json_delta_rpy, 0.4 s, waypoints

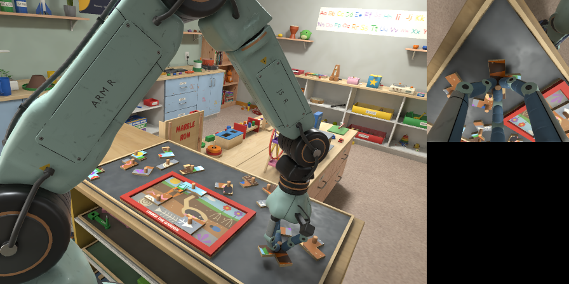R -239 -418 63, 0 0 -100, 97 24 0, 7, tips 0 -11 145, 9 6 145, -10 6 145. Base. Camera -388 97 511, 53 -76 -39, -80 -60 8

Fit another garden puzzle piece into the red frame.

{"arm": {"position": {"x": 51.0, "y": -4.8, "z": 21.3}, "rotation": {"roll": 0.2, "pitch": -0.2, "yaw": -21.1}, "grip": 0.00, "thumb": {"thumb_x": 0.0, "thumb_y": 10.6, "thumb_z": -5.3}, "index": {"index_x": -13.9, "index_y": -8.3, "index_z": -8.4}, "middle": {"middle_x": 12.8, "middle_y": -7.3, "middle_z": -7.4}}, "base": {"forward": -0.1, "left": 0.0, "turn_left": 0.0}}
